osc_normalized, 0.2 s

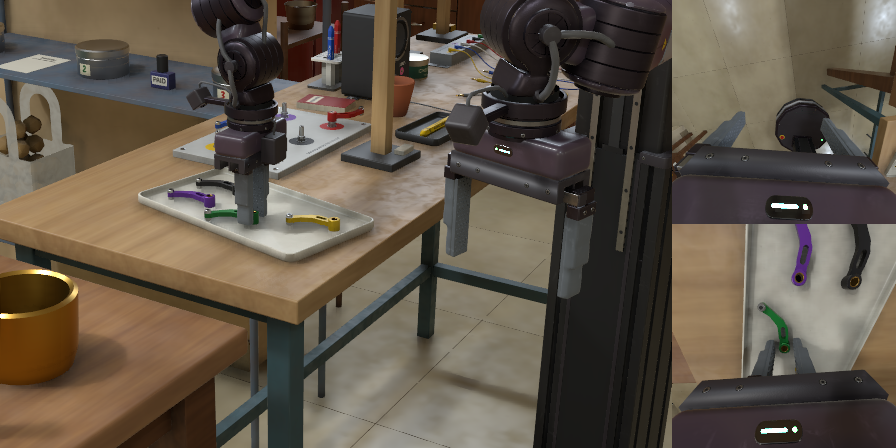R 292 -332 21, 0 0 -100, -95 -30 0, 26. L 473 217 182, 0 0 -100, 0 -100 0, 110. Base. Camera 1220 732 578, -66 -65 -38, -70 71 2

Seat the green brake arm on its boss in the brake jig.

[-0.004, 0.004, -0.012, 0.000, 0.000, 0.000, 0.53, 0.000, 0.000, 0.000, 0.000, 0.000, 0.000, -1.00, 0.000, 0.000, 0.000]
